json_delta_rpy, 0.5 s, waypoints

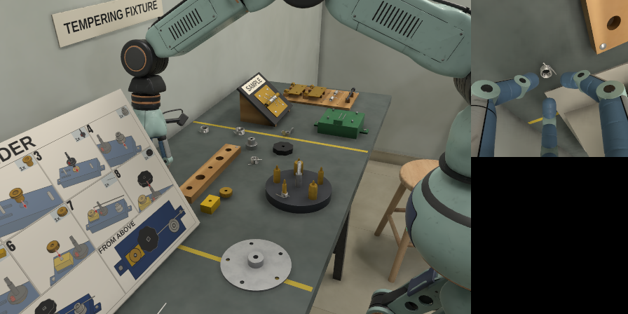R 604 209 899, 0 21 -98, -56 81 18, 30, tips 0 -23 146, 20 11 147, -20 11 146. Base. Camera 78 790 1357, 40 -77 -49, -90 -44 -4

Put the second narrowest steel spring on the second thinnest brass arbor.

{"arm": {"position": {"x": 3.2, "y": 1.7, "z": -30.8}, "rotation": {"roll": -0.9, "pitch": -0.9, "yaw": 4.3}, "grip": 0.14, "thumb": {"thumb_x": 0.0, "thumb_y": 4.0, "thumb_z": 0.0}, "index": {"index_x": -6.2, "index_y": -3.2, "index_z": -0.9}, "middle": {"middle_x": 5.2, "middle_y": -3.1, "middle_z": -0.9}}}
